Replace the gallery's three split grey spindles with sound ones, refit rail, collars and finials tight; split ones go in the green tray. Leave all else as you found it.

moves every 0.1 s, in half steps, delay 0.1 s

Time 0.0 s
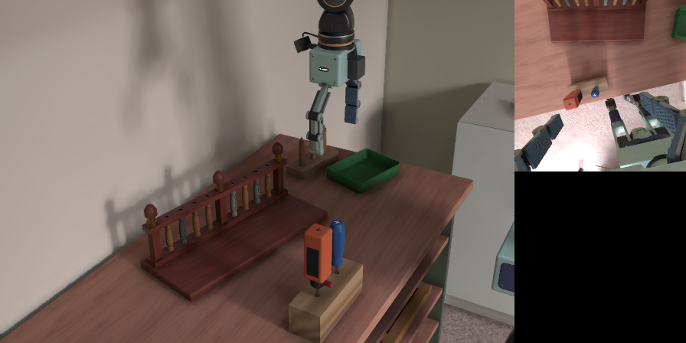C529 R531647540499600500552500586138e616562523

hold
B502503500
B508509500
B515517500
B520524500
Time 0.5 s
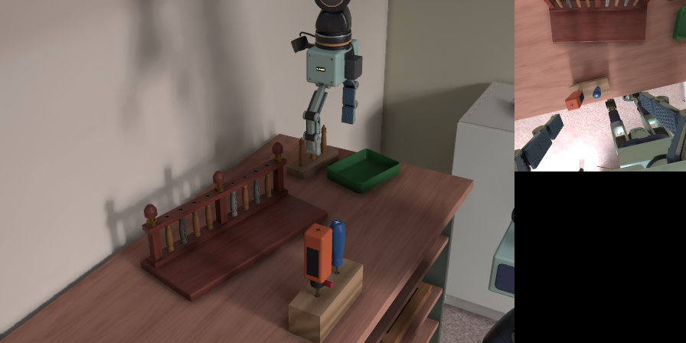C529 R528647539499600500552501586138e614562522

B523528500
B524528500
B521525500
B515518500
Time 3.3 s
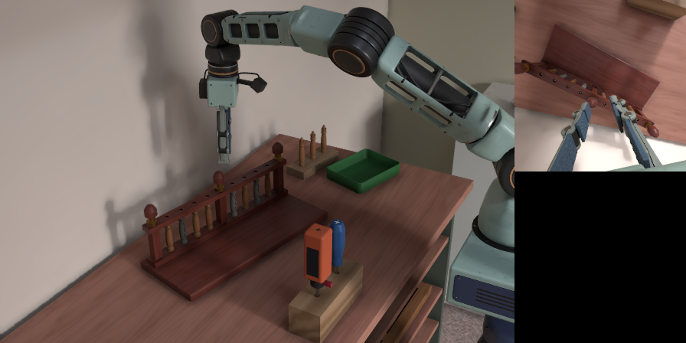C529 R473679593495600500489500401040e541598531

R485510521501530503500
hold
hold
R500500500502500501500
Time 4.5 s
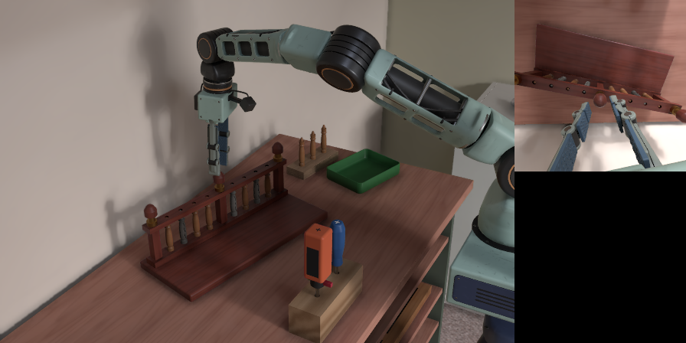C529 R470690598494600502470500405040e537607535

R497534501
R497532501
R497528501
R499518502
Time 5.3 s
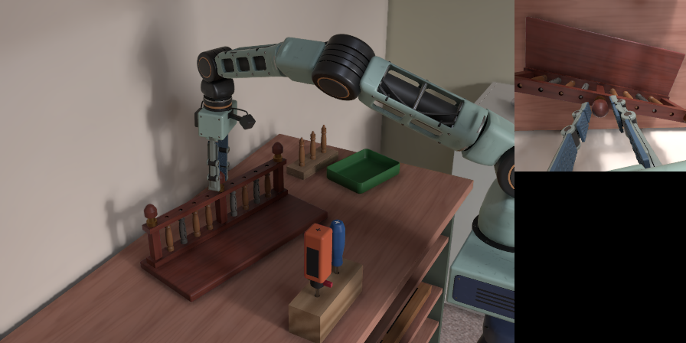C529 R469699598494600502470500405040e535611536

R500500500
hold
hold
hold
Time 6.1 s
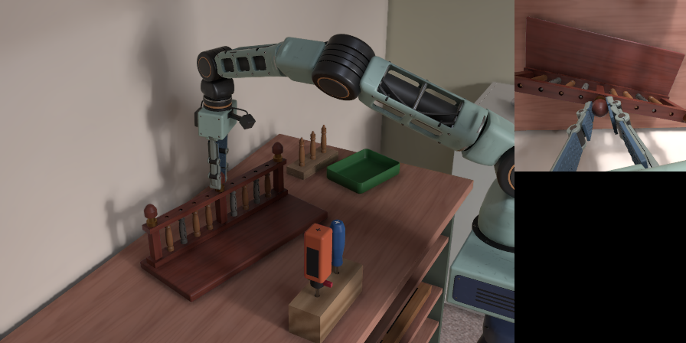C529 R469699598493600502470500405026e535611536

R530500469
R536502463e511468458
R538502462e513468459
R538502462e515468462
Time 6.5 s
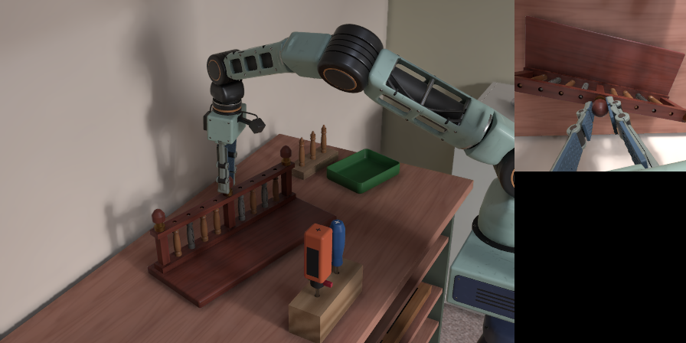C529 R475699592493600503470500405026e537605529

R537502461
R536502463
R536502463
R535502467
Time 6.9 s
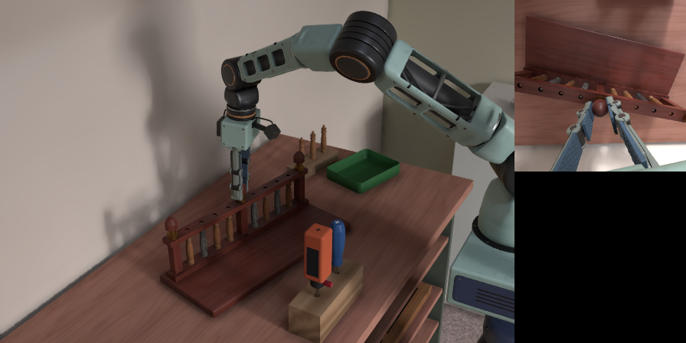C529 R483699584493600503469500405026e541597521

R528502472
R521502480498500499514
R512502488
hold
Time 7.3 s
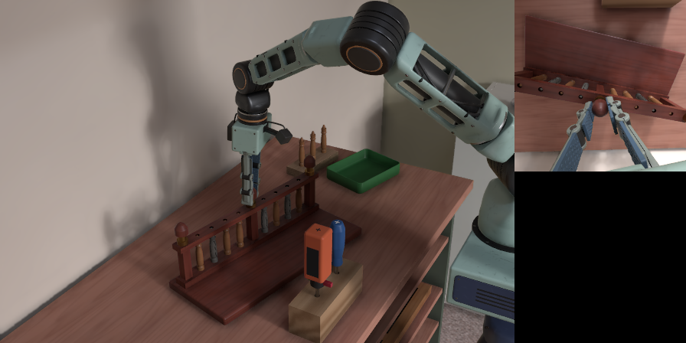C529 R489699579493600503469500405028e545592516

hold
hold
hold
R499498502498506492500
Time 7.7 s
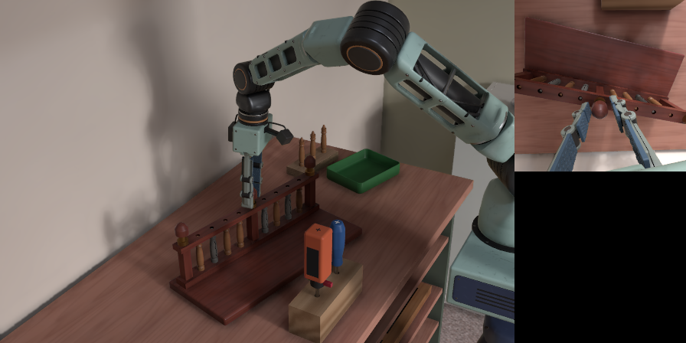C529 R489699579493600502469500405040e545592516

R498498503495510485500
R496500502496508491500
hold
hold
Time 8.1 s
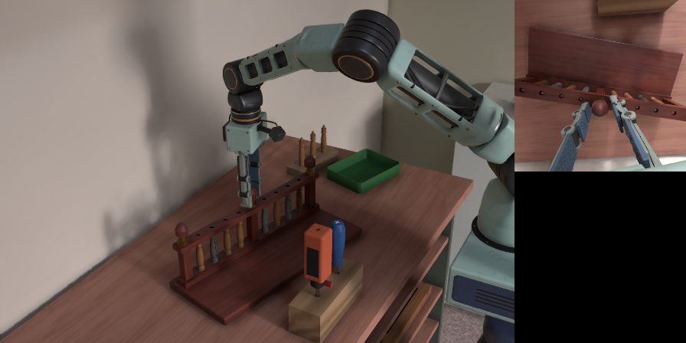C529 R488699579500600500464500407040e542596518

R499500502500500500500
R499500502
hold
hold
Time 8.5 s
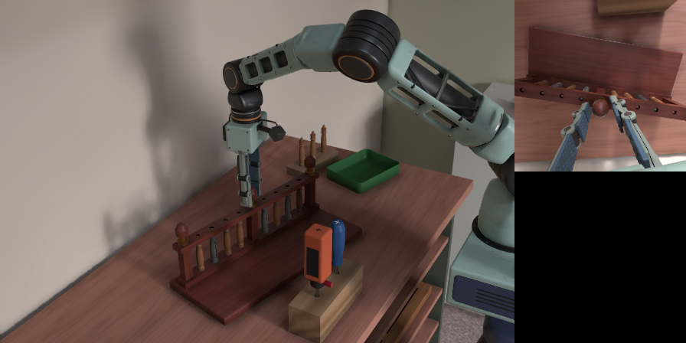C529 R488699579500600500464500407040e542596518

hold
R498500499500500500477
hold
hold
hold
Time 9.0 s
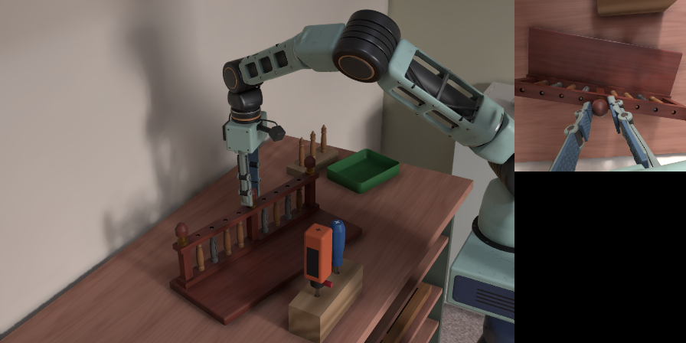C529 R488699579500600500464500407028e542596518

hold
hold
hold
hold
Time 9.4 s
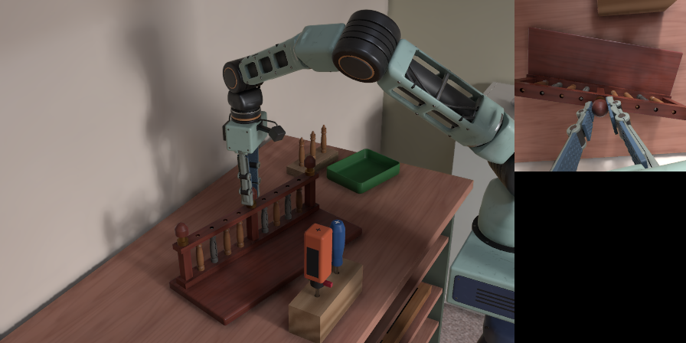C529 R488699579500600500464500407026e542596518

R500506500
R500510500500492500500
R500512500500452500500
R500512500500410500500
R500512500500394500500
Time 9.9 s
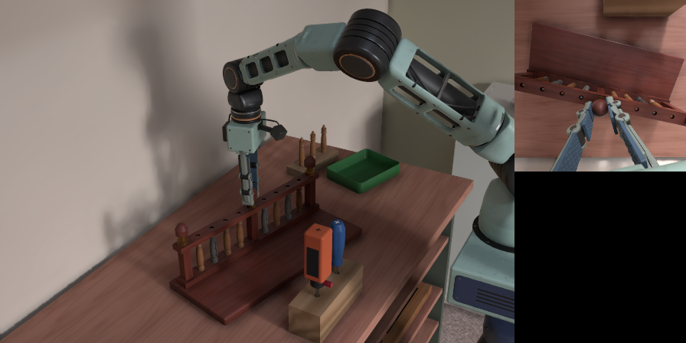C529 R488699579500600500479500402026e542595519

R500512500500390500500
R500512500498388499500
R500512500498386499500
R499512502497388501500e511492525
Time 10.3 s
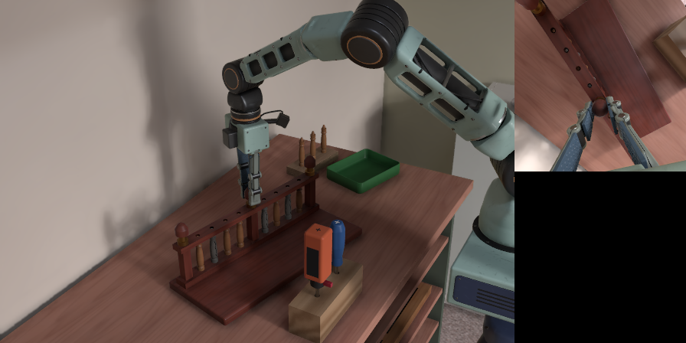C529 R488699579500600500556500417026e546592524

R499512502497390501500
R499510502498390499500
R499510502500388500500
R499510502500388500500
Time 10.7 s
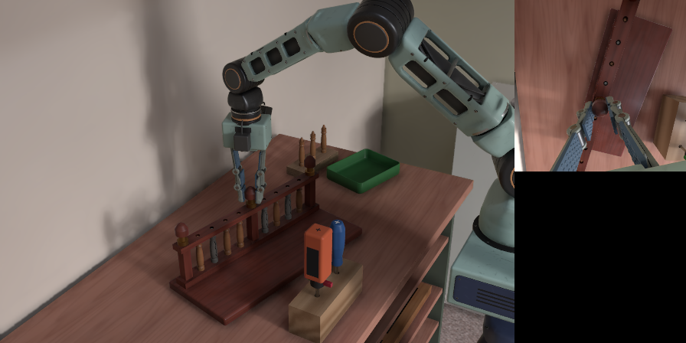C529 R488699579500600500599500487026e549589530

R497510501498388499500
R497510501498390499500
R497508501498388499500
R496508502500388500500
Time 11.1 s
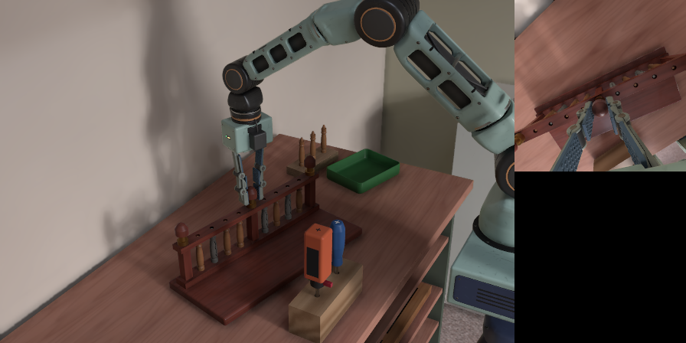C529 R489699579500600500576500565026e552587536

R497508501500388500500
R497508501499388502500
R496508500497388501500
R496508500498388499500
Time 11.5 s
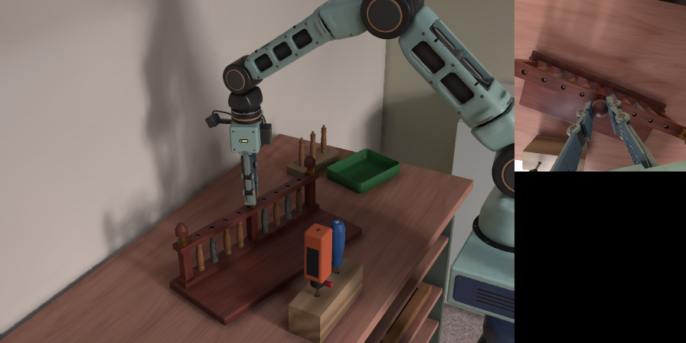C529 R489699579500600501503499600026e556586542

R496508500498390499500
R496508500497388501500
R496508500497388501500
R497508498497388501500
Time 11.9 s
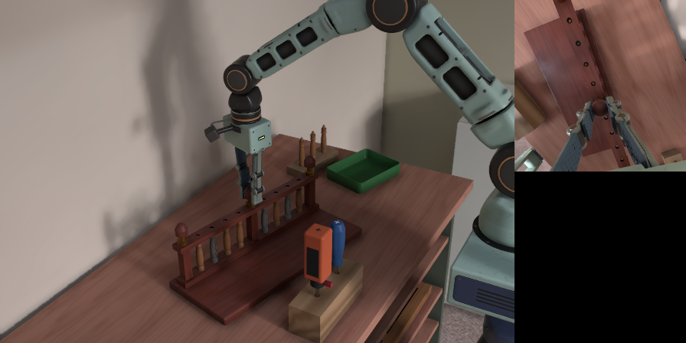C529 R489699579500600501428499569026e559586548

R497508498498390499500
R497508498498388499500e508508526
R498508499498390499500e508510526
R498508499498388499500e509512528
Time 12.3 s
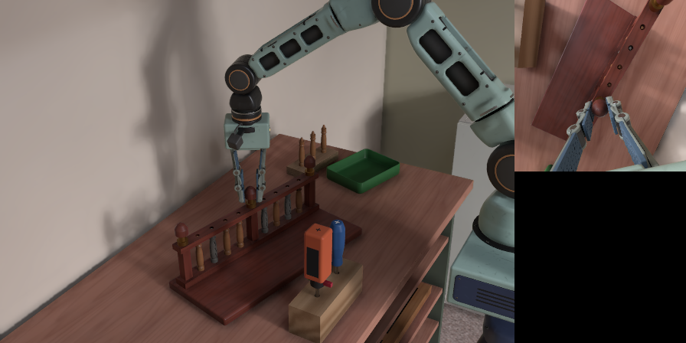C529 R488699579499600501400500492026e562587554

R498508499498394499500
R498508499498436499500
R498508499500478500500
hold
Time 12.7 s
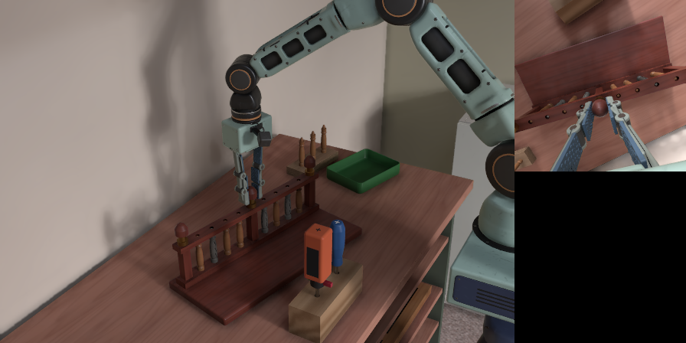C529 R488699579499600500428500431026e564589559

hold
R498508499500498500513
hold
hold
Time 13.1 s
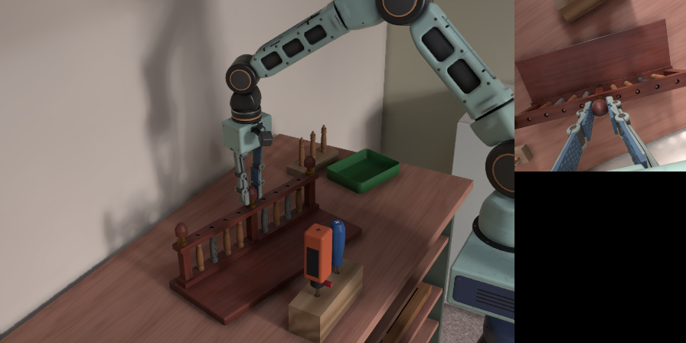C529 R488699579499600500429500429028e564589559

hold
R502500501500508500500
R500500500500548500500
R500500500500588500500
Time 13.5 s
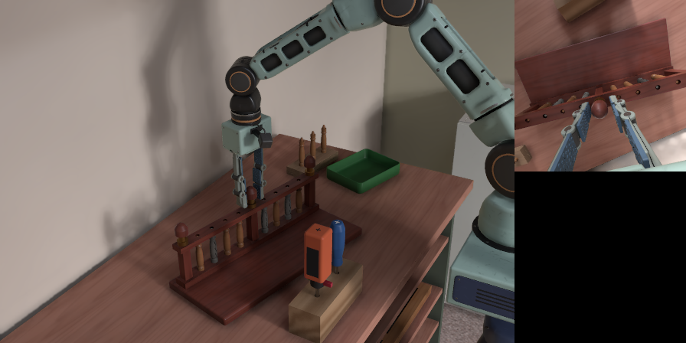C529 R488700579499600500428500431039e564589559

R500498500500604500500
R500498500500610500500
R500500500500610500500
R500500500501608498500
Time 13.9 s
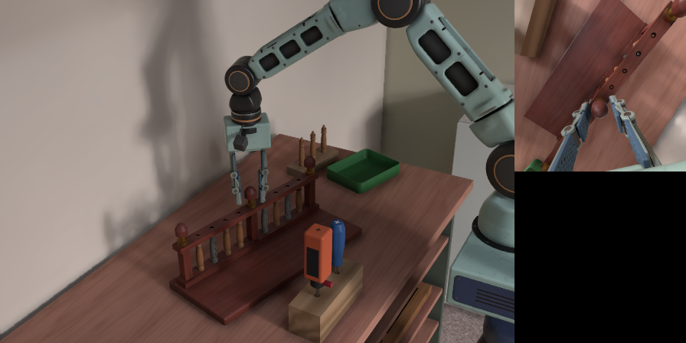C529 R488700579499600500400499498039e561587553

R500500500501610498500
R500500500500608500500
R501500498500608500500
R503498499500610500500
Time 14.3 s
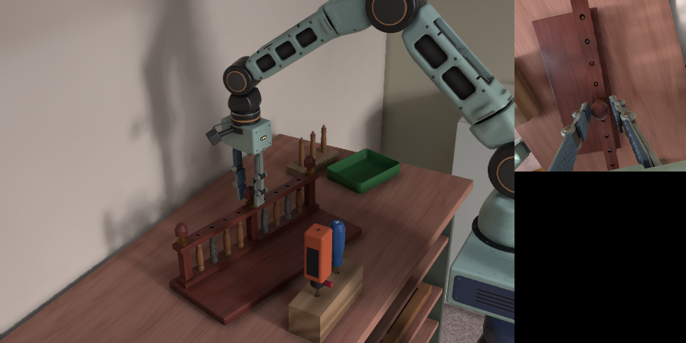C529 R488700579500600500431500573039e558587548

R500498500500610500500
R500500500501610498500
R500502500501608498500
R500500500500610500500
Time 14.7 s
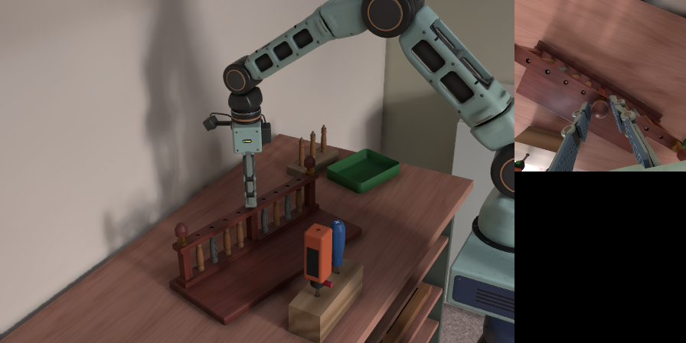C529 R488699579500600500508500600039e556586542

R500498500500610500500
R500500500501610498500
R500500500501608498500e482506467
R500500500500608500500
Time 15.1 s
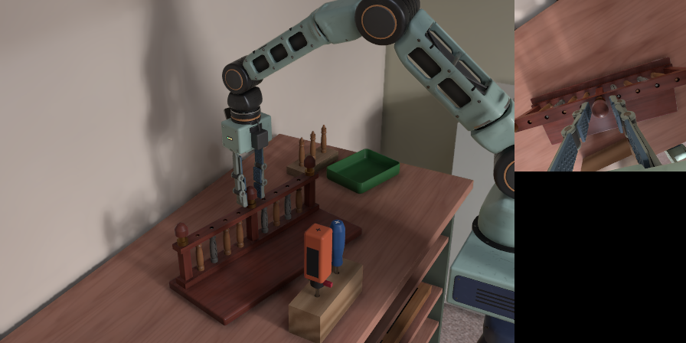C529 R488699579500600500580500560039e552587536

R500500500500610500500
R502500501501610498500
R500500500501610498500
R500500500503610499500
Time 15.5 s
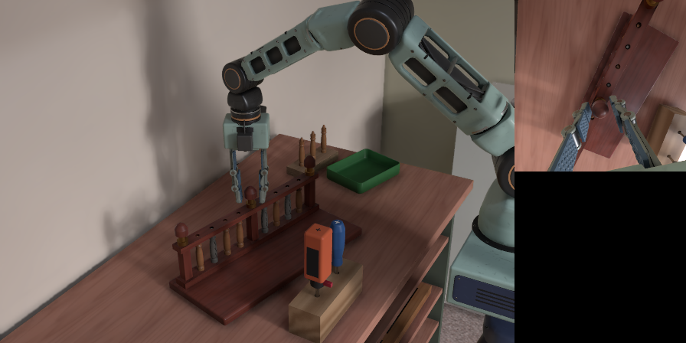C529 R488699579500600499598500482039e549589530

R500500500503610499500
R501500498500610500500
R500500500500612500500
R499500502500612500500
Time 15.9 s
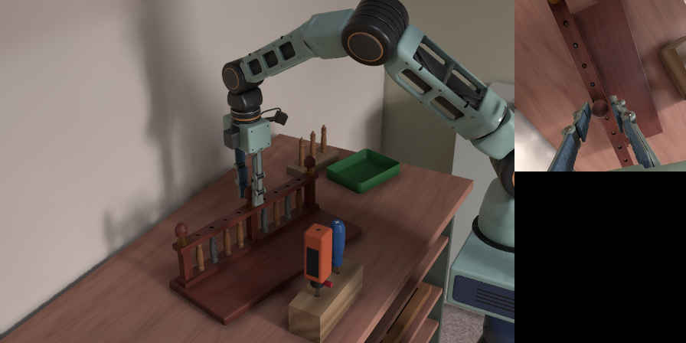C529 R488699579500600500552500415039e546591524

R500498500501610498500
R500500500501602498500e483520469
R500500500502564501500
R500500500500522500500
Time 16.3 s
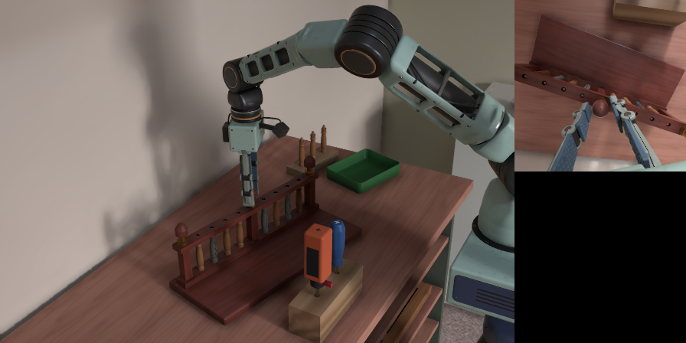C529 R488698579500600500473500404039e542595519

hold
hold
hold
R500500500500500500478
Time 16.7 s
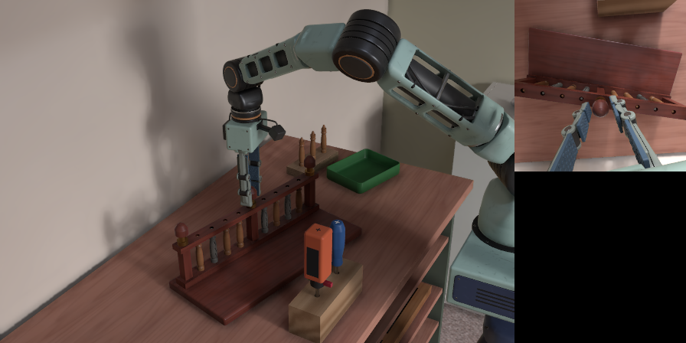C529 R488698579500600499464499407039e542596518

hold
hold
hold
hold
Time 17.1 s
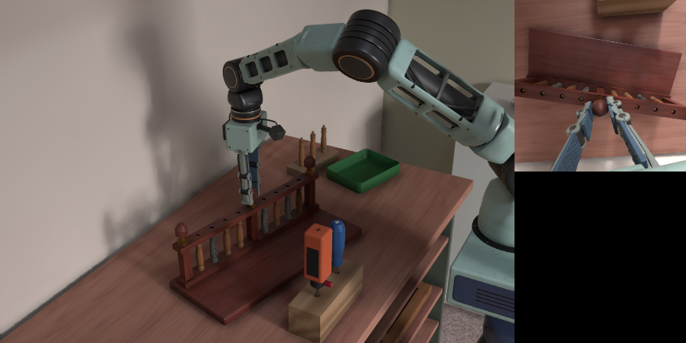C529 R488698579500600499464499407027e542596518

hold
R500502500500492500500
R500502500500452500500
R500504500500412500500
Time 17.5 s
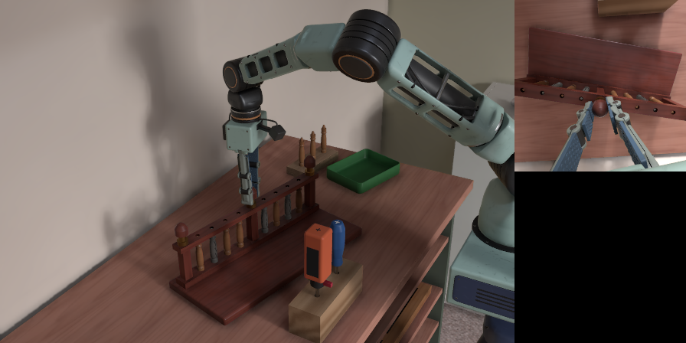C529 R488698579500600499466499406026e542596518

R500504500500394500500
R502504501499390502500
R502504501499390502500
R500504500499392502500
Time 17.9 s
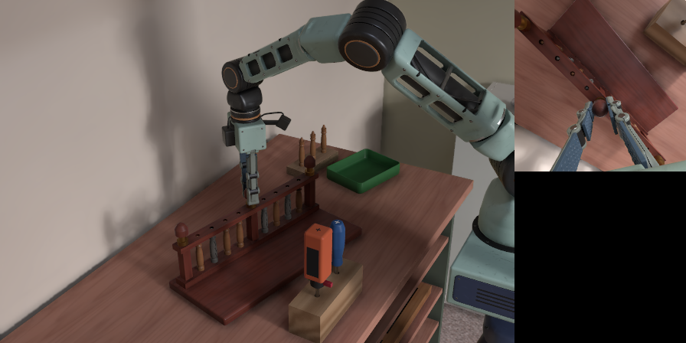C529 R488698579500600500539500408026e545592523

R500504500500392500500
R500504500500388500500
R500504500497388501500
R500504500497390501500
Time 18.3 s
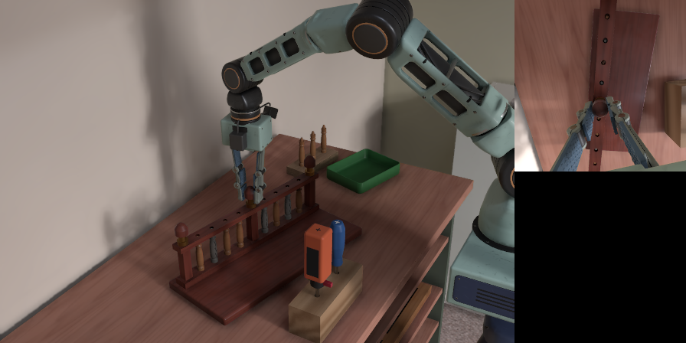C529 R488698579500600500594500467026e549589529

R499504502500392500500e510494522
R499504502500390500500
R499504502498390499500
R499504502498390499500
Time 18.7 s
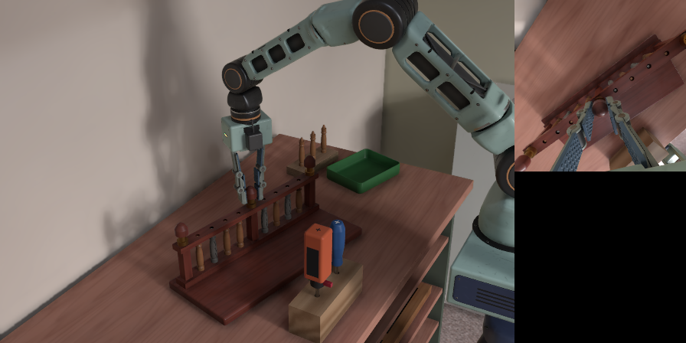C529 R488698579500600500588500548026e552587534

R500504500499388502500
R500504500499388502500
R500504500498390499500
R500504500498392499500
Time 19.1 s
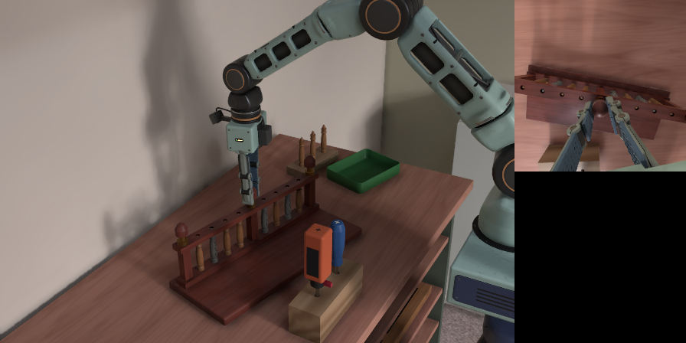C529 R488698579500600501522499597026e555586540

R500504500498390499500
R500504500498390499500
R500504500498390499500
R500504500498390499500
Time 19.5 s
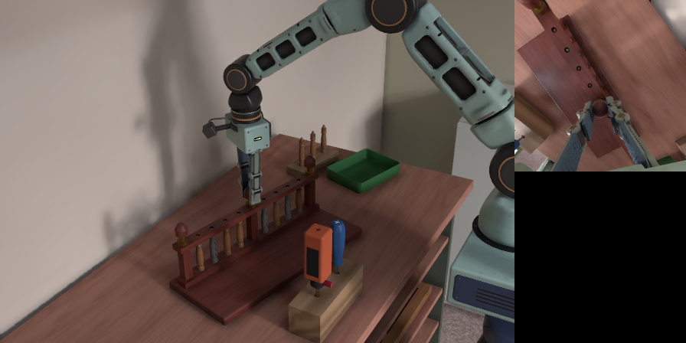C529 R488698579500600501443499582026e558586546

R498504499498390499500e509506524
R498504499498390499500
R498504499498392499500
R500504500498390499500
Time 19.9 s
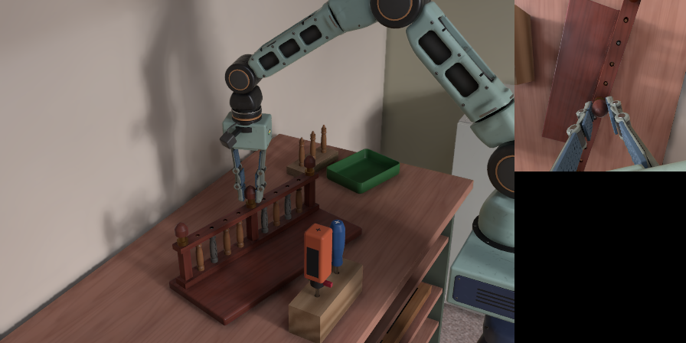C529 R488698579499600501401499513026e561586552

R500504500499390497500
R500504500499398497500
R500504500499434497500
hold
